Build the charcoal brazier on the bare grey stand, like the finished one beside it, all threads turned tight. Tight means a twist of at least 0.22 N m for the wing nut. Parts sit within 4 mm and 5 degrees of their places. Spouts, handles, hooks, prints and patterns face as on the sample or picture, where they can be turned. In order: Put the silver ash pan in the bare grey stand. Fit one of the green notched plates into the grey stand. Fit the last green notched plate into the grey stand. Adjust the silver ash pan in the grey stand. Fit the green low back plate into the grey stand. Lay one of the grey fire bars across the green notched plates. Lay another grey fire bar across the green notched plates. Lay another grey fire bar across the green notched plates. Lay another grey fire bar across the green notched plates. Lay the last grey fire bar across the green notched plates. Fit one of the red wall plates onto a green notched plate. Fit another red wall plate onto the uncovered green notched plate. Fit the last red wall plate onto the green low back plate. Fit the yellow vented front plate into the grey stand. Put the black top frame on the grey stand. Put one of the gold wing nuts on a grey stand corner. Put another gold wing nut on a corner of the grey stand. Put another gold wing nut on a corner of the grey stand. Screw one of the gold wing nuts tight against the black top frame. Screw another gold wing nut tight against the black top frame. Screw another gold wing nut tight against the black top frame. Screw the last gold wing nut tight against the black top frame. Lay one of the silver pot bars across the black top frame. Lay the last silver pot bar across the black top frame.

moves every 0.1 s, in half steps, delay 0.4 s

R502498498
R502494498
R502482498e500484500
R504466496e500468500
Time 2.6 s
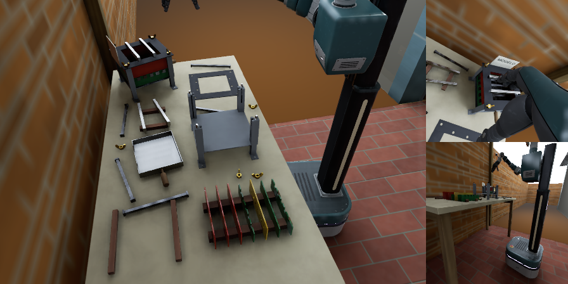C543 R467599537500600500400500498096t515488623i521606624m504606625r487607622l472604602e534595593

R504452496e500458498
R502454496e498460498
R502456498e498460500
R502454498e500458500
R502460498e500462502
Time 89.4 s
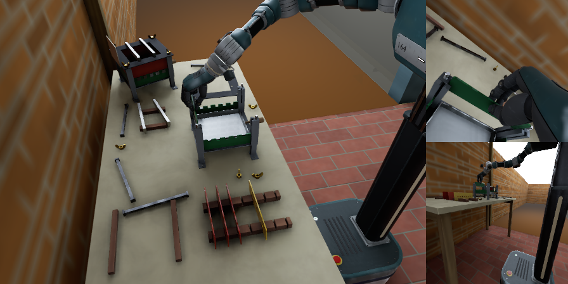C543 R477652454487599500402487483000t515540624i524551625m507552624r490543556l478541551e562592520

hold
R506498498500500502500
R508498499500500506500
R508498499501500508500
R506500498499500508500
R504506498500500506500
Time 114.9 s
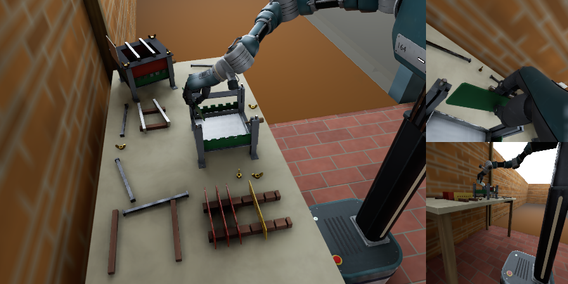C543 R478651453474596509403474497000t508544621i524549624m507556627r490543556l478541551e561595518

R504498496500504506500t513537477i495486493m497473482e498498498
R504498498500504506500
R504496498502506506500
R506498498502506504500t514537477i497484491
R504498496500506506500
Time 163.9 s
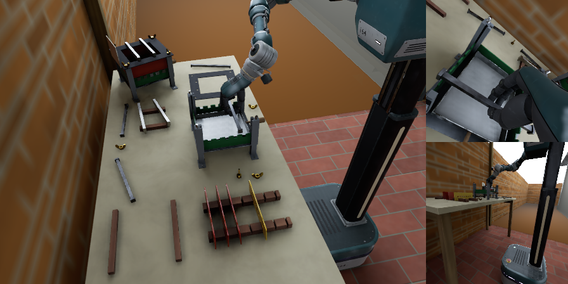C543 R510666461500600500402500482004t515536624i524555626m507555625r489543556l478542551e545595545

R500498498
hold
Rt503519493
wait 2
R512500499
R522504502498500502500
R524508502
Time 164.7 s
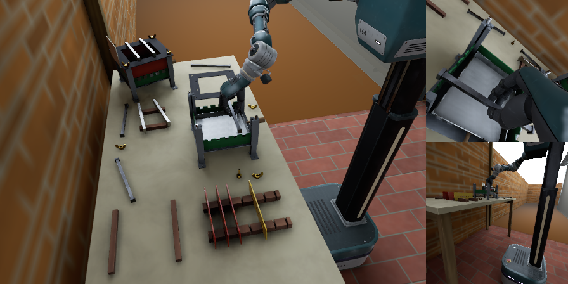C543 R510666461500600500402500482004t515535624i524555626m507555625r489543556l478542551e544594545

R522510502498502502500
R514512499
R506514498
R502516498
R502516498
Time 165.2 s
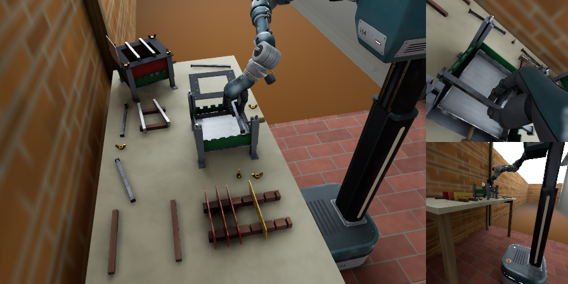C543 R513667461499600499402499482004t516535624i524555626m507555625r489543556l478542551e546596546

R502516498
R502514498
R504508498
hold
hold
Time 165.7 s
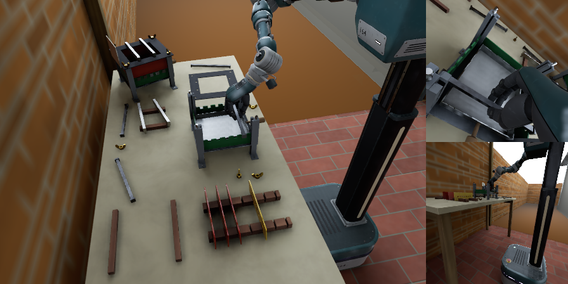C543 R514672461498600499402498483004t516535624i524555626m507555625r489543556l478542551e546599546

hold
Rt501510497i499496498m499495497
Rt500501500i500499500m500499500
R502504500t500499500i500501500m500501500
Rt500499500i500501500m500501500
Rt500498500i500502500m500502500
Rt500498500i500503500m500503500
R502498498t500496500i500504500m500504500
Rt500498500i500505500m500504500r500499502l500499502
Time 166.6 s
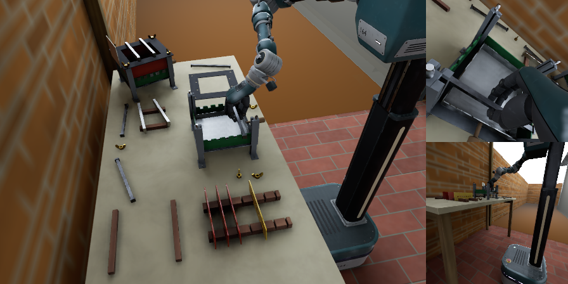C543 R514673461498600499402498483007t515534625i524556626m507556625r489543556l478542551e547600545

Rt500500499i500503500m500503500r500499504l500499503
Rt500501500r501497505l501498505
Rt500501500r500499506l501499503
Rl501498503
Rr500501503l501499503
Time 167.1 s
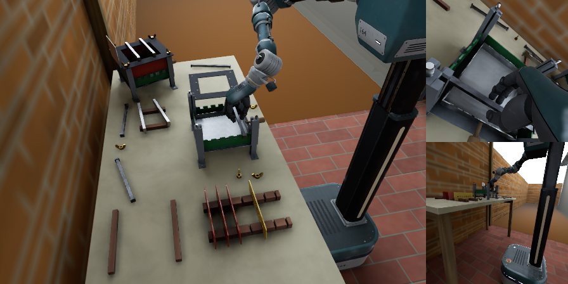C543 R514673461498600499402498483016t515530625i524562626m507561625r489542557l478541552e547600545

Rr500500502
Rr500500502
R502488500l500500501
R502468500502498500500l500500501e496478506
R497452510502490500500e502462522
R488446525500478500500e518450546
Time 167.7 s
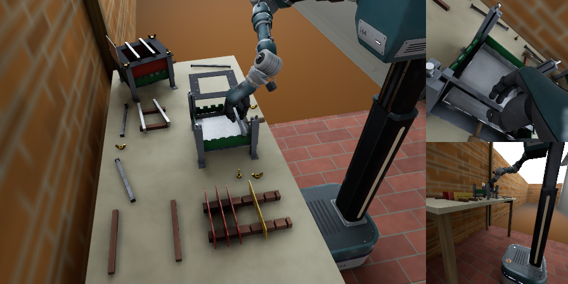C543 R514673461498600499402498483016t515531624i524562626m507562625r490541565l479539558e547600545

R481444541500470500500
R478446546500466500500
R478452544500464498500
R478464544500462498500
R476482544500462500500
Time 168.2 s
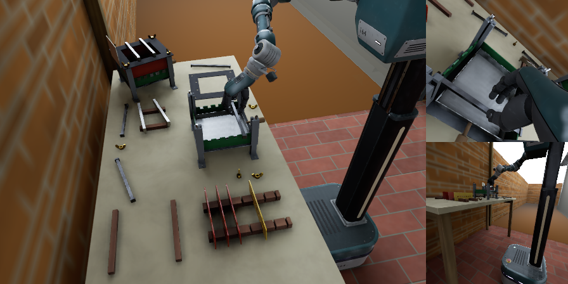C543 R513665464498600499403498475016t515531624i524562626m507562625r490540566l478539559e548593550

R476506546500464500500
R478526546502464500500
R478536546502464500500
R478540544500462500500
R478544544500464500500
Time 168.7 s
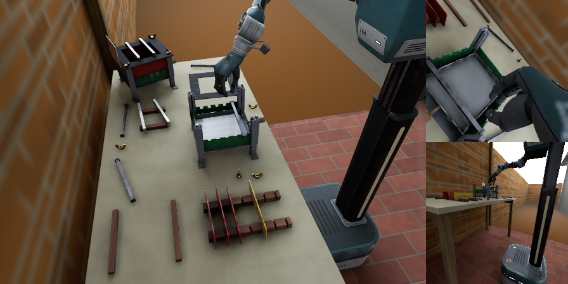C543 R506654477500600499417499444016t515531624i524562626m507562625r490540566l478539559e558581564

R477552542500466502500
R479564540500464502500
R481574541500464500500
R483580539500466500500
R485576533500470502500
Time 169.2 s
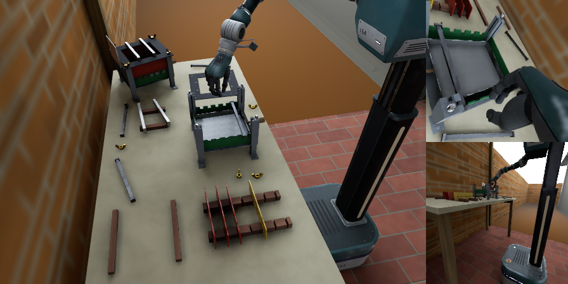C543 R500664490500600500440500420016t515531624i524562626m507562625r490540566l478539559e560579566

R490560525500478502500
R495538516500484502500
R500516506
hold
hold
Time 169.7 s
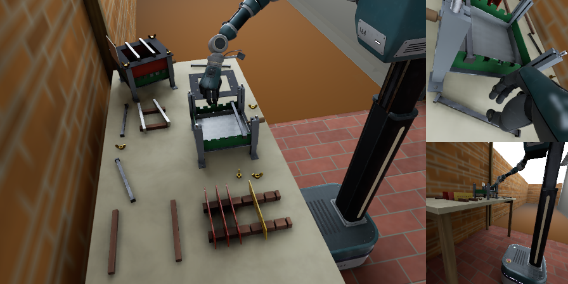C543 R494683501500600500466500406016t515531624i524562626m507562625r490540566l478539559e558592561

R500510500502500500500t500497500i500503500m500503500
R498524502
R500532502
R500530500
R502518498
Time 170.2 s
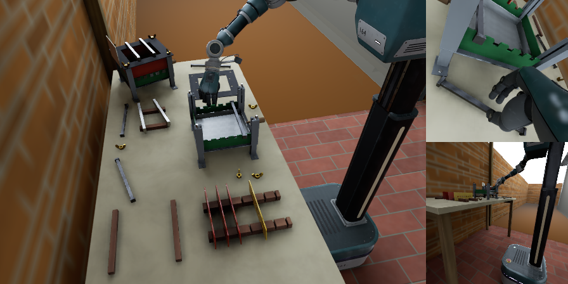C543 R492689503500600500473500404016t515531624i524562626m507562625r490540566l478539559e557597559

hold
hold
Rt500506500i500494500m500495500
hold
R504502498t500506500i500493500m500495500
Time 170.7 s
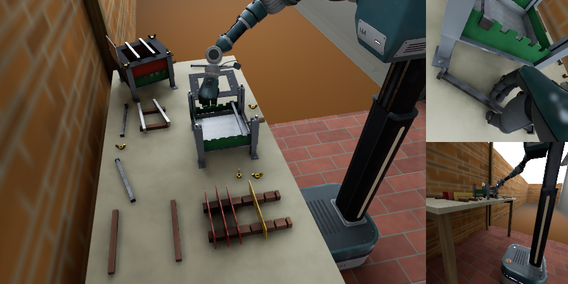C543 R492695504500600500473500404022t515528624i524565626m507565625r490540566l478539559e556601556

Rt500505500i500493500m500495500
Rt500505499i500493499m500495500
Rt500506499i499493499m500495500
Rt500501499i499497499m500495500
R504502500t500506499i499496499m499498499
Rt501514495i498493497m499496497r500500498l500500498
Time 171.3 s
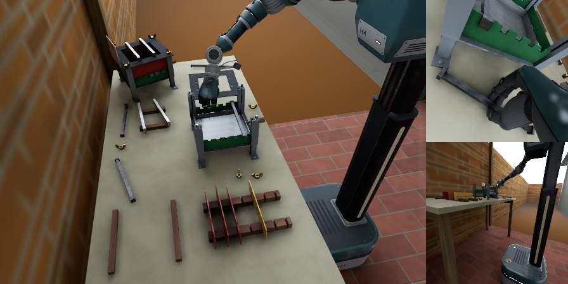C543 R492695504500600500473500404010t515533625i524558626m507559625r490540566l478539559e556601556

Rt502522492i498490496m499493495r500500497l501500497
Rt502522492i497489496
Rm500491496r500500497l501501497
Rr500500497
Rl501501498
Ri498489495r500500497l500500498
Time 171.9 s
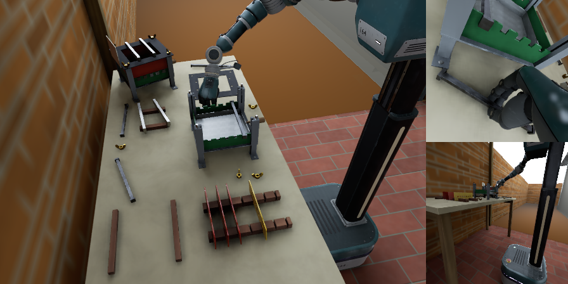C543 R492695504500600500473500404005t515535624i524555626m506556625r490540564l479539557e556601556

R502490500
R504468500r500501497l500500498
R502436498
R504408494502502500500e508446527
R504394494502504500500i498490496m498491495r500501498l500501499e510438529
R502390494500504500500e514444527
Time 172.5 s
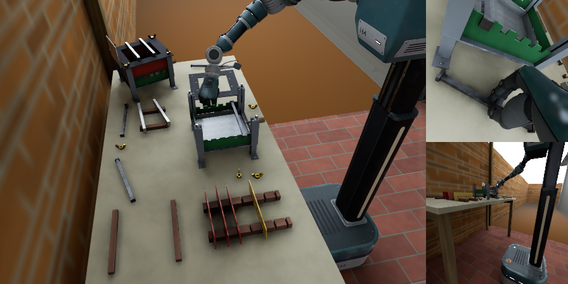C543 R492695504500600500473500404004t515535624i524555626m507555625r490540559l479540553e556601557

R502392494500504500500
R503390492t503520492r499501499l500501499
R505392488500506500500
R508394481500512500500
R512420471500520498500
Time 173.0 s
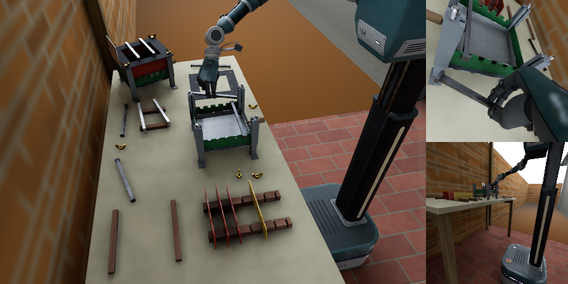C543 R492672503500600501471501404004t514535624i524555625m506556625r490542556l478541551e560588564

R517460457502530498500e504476504
R520496449502536498500e492484495
R520514445500536500500e491494493
R520524447500538500500e485502489
R520528447500538500500e479504484
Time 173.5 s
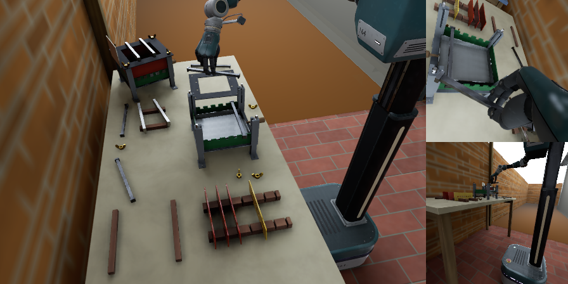C543 R493645499500600501462500408004t514535624i525554625m506556625r489543556l478542550e564578569

R520530447500538500500
R520530445500538500500
R520528447500538500500
R520528447500538502500
R518528447500538502500
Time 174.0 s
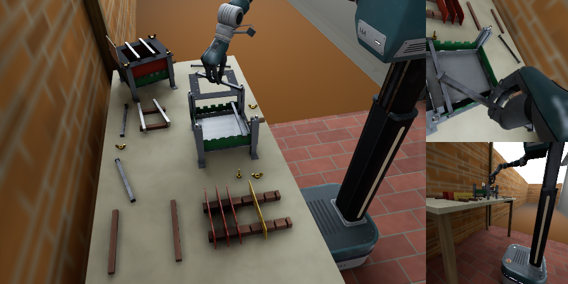C543 R498649486501600502433502425004t514535624i525555625m506556625r489543556l478542550e561576566

R518528447500538500500
R518528449500536500500
R520528451500534500500
R517522457500530500500
R513516469500524502500e477518460
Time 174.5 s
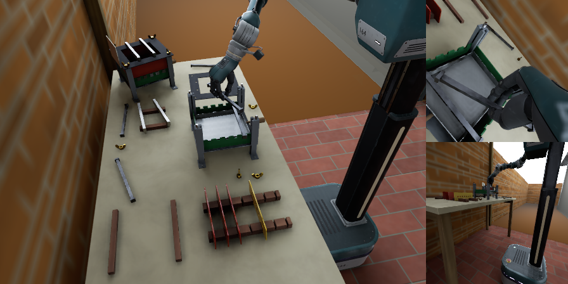C543 R503658472501600501412501452004t514535624i525555625m506556625r489543556l478542550e552584558

R508508481500514502500e486508475
hold
hold
hold
hold
